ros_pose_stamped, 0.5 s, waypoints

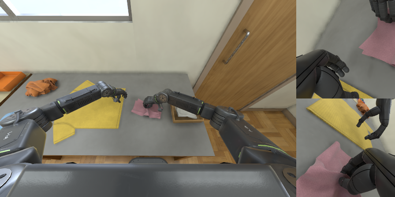R 495 5 816, 2 6 -100, 29 95 6, 0, tips 13 38 102, 18 49 105, 3 46 104, -10 44 102, -23 45 92. L 540 189 852, -7 5 -100, -82 57 8, 40, tips 12 -13 104, 18 -66 105, 3 -66 105, -11 -65 102, -23 -67 92. Base. Head 0 54. Camera 127 1 1445, 58 0 -82, 0 -100 0
right_pose: {position: {x: 0.4946, y: 0.0046, z: 0.8162}, orientation: {x: 0.149, y: 0.988, z: 0.030, w: 0.006}}
right_gripper: {position: 0.0000}
right_thumb: {thumb_x: 0.0135, thumb_y: 0.0380, thumb_z: 0.1021}
right_index: {index_x: 0.0179, index_y: 0.0489, index_z: 0.1052}
right_middle: {middle_x: 0.0034, middle_y: 0.0463, middle_z: 0.1037}
right_ring: {ring_x: -0.0103, ring_y: 0.0436, ring_z: 0.1025}
right_little: {little_x: -0.0233, little_y: 0.0449, little_z: 0.0918}
left_pose: {position: {x: 0.5401, y: 0.1890, z: 0.8519}, orientation: {x: 0.461, y: -0.886, z: -0.039, w: 0.017}}
left_gripper: {position: 0.0400}
left_thumb: {thumb_x: 0.0125, thumb_y: -0.0133, thumb_z: 0.1043}
left_index: {index_x: 0.0177, index_y: -0.0662, index_z: 0.1051}
left_middle: {middle_x: 0.0033, middle_y: -0.0657, middle_z: 0.1053}
left_ring: {ring_x: -0.0110, ring_y: -0.0655, ring_z: 0.1024}
left_little: {little_x: -0.0233, little_y: -0.0672, little_z: 0.0921}
base: {forward: 0.0000, left: 0.0000, turn_left: 0.000}
head: {pan: 0.001, tilt: 0.950}

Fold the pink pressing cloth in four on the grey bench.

right_pose: {position: {x: 0.4947, y: 0.0047, z: 0.8400}, orientation: {x: 0.149, y: 0.988, z: 0.030, w: 0.005}}
right_gripper: {position: 0.0005}
right_thumb: {thumb_x: 0.0137, thumb_y: 0.0444, thumb_z: 0.0997}
right_index: {index_x: 0.0173, index_y: 0.0402, index_z: 0.1022}
right_middle: {middle_x: 0.0035, middle_y: 0.0454, middle_z: 0.1031}
right_ring: {ring_x: -0.0103, ring_y: 0.0439, ring_z: 0.1025}
right_little: {little_x: -0.0232, little_y: 0.0448, little_z: 0.0918}
left_pose: {position: {x: 0.5401, y: 0.1891, z: 0.8518}, orientation: {x: 0.461, y: -0.886, z: -0.039, w: 0.017}}
left_gripper: {position: 0.0402}
left_thumb: {thumb_x: 0.0122, thumb_y: -0.0135, thumb_z: 0.1043}
left_index: {index_x: 0.0177, index_y: -0.0666, index_z: 0.1050}
left_middle: {middle_x: 0.0034, middle_y: -0.0656, middle_z: 0.1054}
left_ring: {ring_x: -0.0109, ring_y: -0.0652, ring_z: 0.1024}
left_little: {little_x: -0.0232, little_y: -0.0670, little_z: 0.0920}
base: {forward: 0.0001, left: 0.0000, turn_left: 0.000}
